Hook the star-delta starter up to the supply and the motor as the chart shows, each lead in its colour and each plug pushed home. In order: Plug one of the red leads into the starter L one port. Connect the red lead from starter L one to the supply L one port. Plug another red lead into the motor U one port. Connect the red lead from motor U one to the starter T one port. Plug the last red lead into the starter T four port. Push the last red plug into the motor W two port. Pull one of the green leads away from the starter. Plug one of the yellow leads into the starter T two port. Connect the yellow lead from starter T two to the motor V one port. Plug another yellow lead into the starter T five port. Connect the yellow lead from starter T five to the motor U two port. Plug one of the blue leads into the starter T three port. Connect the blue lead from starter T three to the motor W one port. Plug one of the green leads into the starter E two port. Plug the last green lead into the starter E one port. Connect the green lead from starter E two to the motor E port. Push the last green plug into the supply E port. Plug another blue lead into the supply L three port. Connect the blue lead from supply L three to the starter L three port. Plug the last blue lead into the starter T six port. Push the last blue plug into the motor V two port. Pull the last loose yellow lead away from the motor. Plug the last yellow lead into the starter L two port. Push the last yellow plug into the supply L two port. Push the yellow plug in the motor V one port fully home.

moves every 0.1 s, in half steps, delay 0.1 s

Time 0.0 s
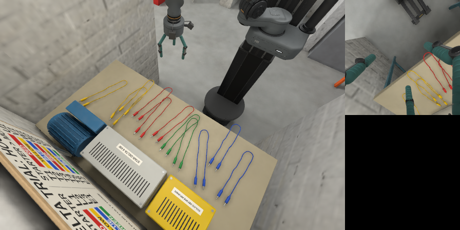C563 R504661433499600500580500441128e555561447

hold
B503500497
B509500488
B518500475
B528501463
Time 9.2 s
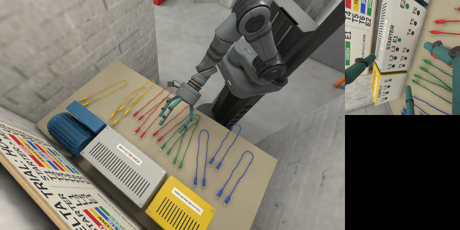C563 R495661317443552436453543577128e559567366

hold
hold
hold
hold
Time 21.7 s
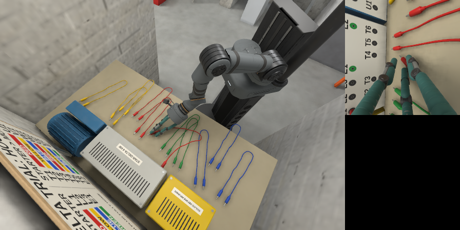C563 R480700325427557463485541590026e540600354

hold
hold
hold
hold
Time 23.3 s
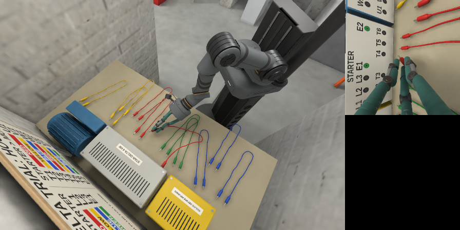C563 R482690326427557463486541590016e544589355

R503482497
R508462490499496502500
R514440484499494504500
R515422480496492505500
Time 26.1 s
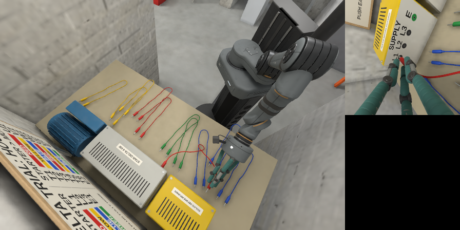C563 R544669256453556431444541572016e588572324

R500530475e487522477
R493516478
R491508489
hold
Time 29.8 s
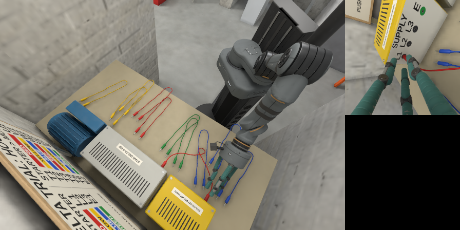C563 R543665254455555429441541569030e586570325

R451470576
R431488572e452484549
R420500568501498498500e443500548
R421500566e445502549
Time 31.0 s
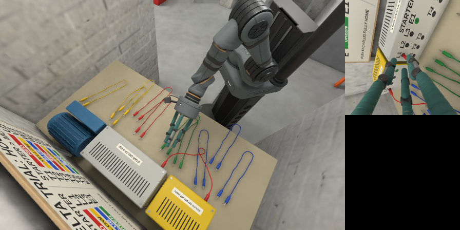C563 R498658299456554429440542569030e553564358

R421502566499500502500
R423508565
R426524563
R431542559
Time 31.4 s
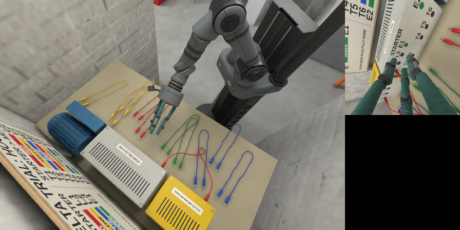C563 R479660316456554428440541568030e536568370

R443564550503500499500
R454578541
R469582530503500499500
R480578523503500499500
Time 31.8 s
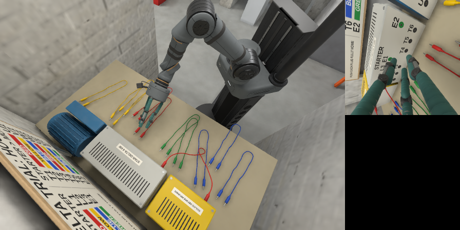C563 R467675326457555429440541568030e520581377

R486562516504502499500
R490542509
R496520505
R499506502
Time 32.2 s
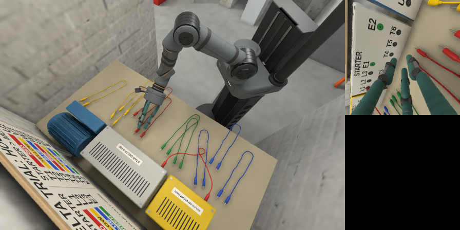C563 R464686329457557430440541569030e515589378

hold
R500500500
R497502501
R487514506
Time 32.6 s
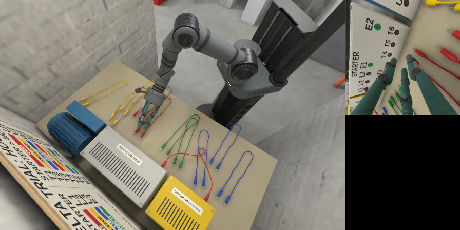C563 R464687329457557430440540570030e515589378

R479530512
R473544512
R472552507
R480548502
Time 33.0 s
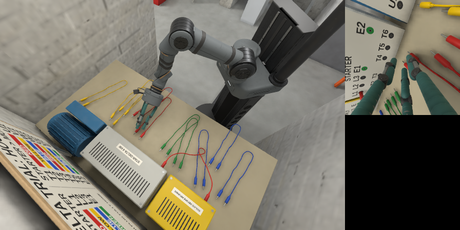C563 R459695331457557430440540569030e509598381

R491536495500500500494
R499520496
hold
R499508496503502499476
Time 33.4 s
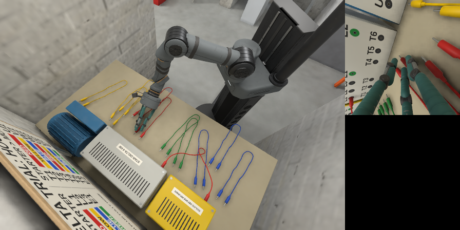C563 R457700331457556430440540569023e507603381

hold
R497506497
R496504499500500500500
hold
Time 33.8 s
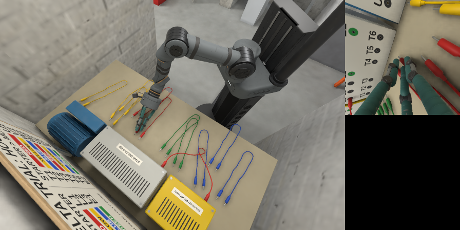C563 R457701331457557430441540570016e507603380

hold
hold
hold
R500498500
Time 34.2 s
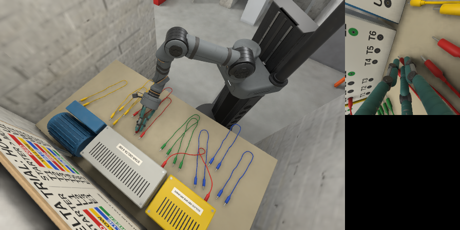C563 R457701331457557430440540569015e507603380

R501486503
R504470506
R508458509
R508458509
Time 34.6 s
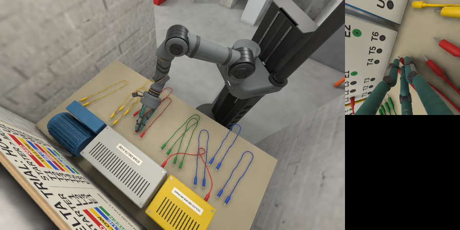C563 R457698331457557430441540570015e508600380

R504466508
R502478505
hold
R500498500
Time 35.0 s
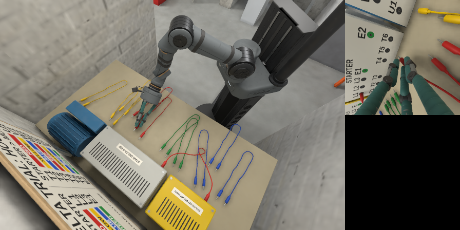C563 R459690333457557430441540570015e511593381

hold
hold
R484490505
R465482511
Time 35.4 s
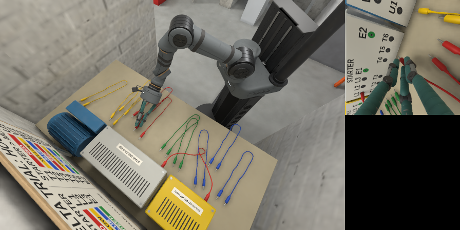C563 R457689333457557430441540570015e510592382

R442482521500502500500
R423486529
R411496533500504500500
R409506530
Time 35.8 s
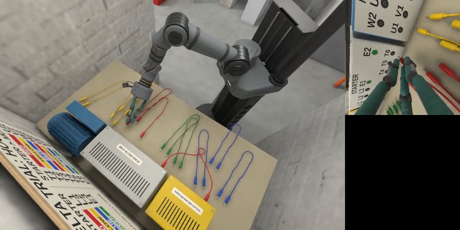C563 R444686338456557431441540570015e506592384

R423514514
R444516496499504502500
R463514483
R477510482
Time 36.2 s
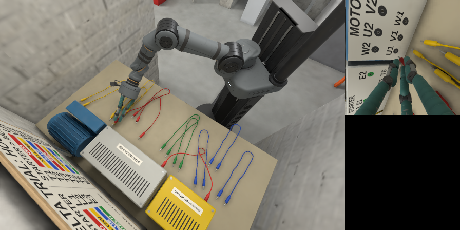C563 R429689340456557431443541571015e498599387

R489506490
hold
hold
hold
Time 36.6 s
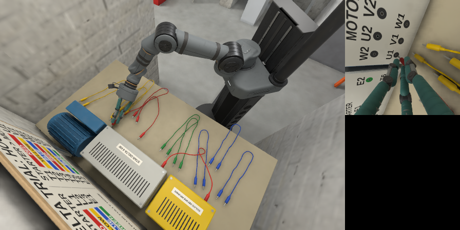C563 R427690338455557432443540572015e497602386

R501500498
hold
R496498494
R492498491
R492500491
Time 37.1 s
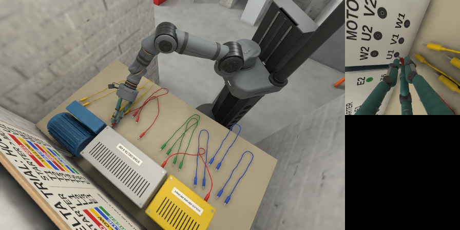C563 R427690337455557431443540571015e497602385

R492500491
R492500491
R493500489
hold
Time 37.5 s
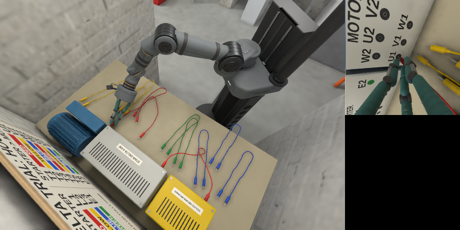C563 R425690335455557431443540571015e496603384

hold
hold
R496502492497500501500
R494500487497500503500
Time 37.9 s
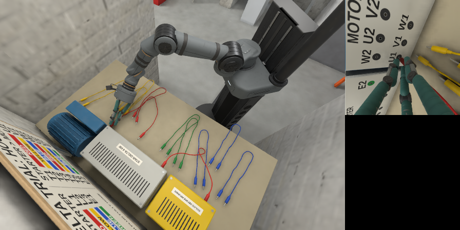C563 R425690335455557432443540572015e496603384

R493500485494500504500
R493500485
R492498480497500503500
R490498473
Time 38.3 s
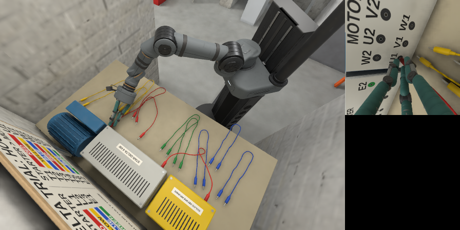C563 R424690334454554430443542571015e496605384

hold
hold
R499500491
R502500501
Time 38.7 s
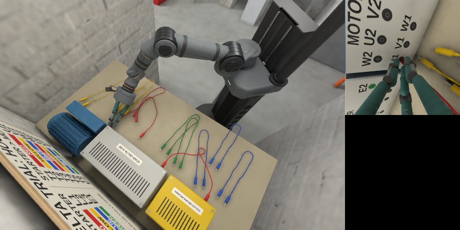C563 R423690333453554431443541571015e496605383

R502500501
hold
hold
R502498501500498500514
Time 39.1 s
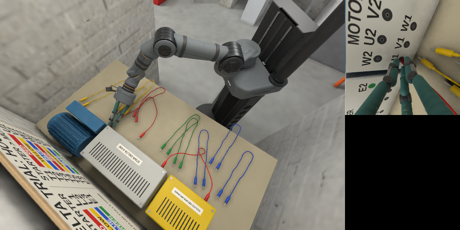C563 R423690333453553430442541571015e496605383

R502498501500498500508
hold
hold
hold
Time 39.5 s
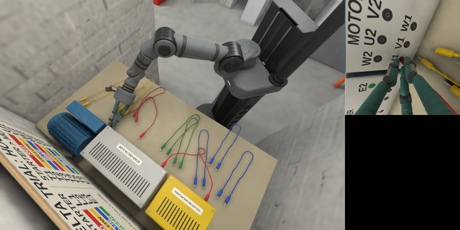C563 R423690333453554430442541570015e496605383

hold
hold
hold
R502494505500500500506
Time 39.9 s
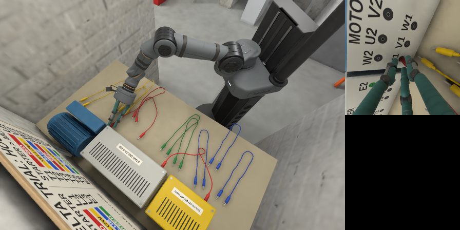C563 R423690333453553430442541570024e496605383

R511480512
R521466520
R537458523e526458511
R556458517501498498500e540446505
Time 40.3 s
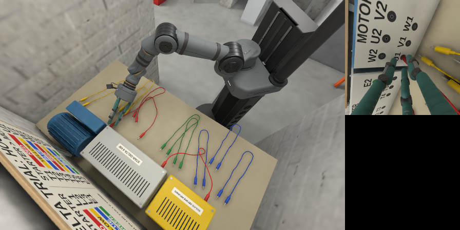C563 R426686336453553430442541570030e498600385

R576460505
R590472484501496498500
R593486462503496497500
R591502449503496497500
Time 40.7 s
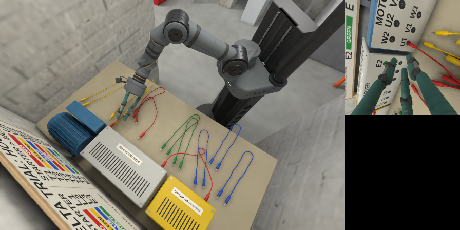C563 R441678337454554430442541570030e508589384

R591514444
R586526451501496498500
R576534463503496497500
R562538474
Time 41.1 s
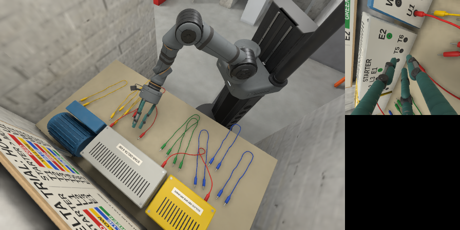C563 R463681325456556430441540570030e518585375

R544534483
R525524489
R510510497
hold
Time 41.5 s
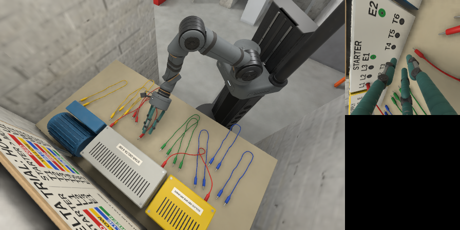C563 R471687322457557430441540570030e519589373

hold
hold
R488514504500504500500
R474530508500510500500
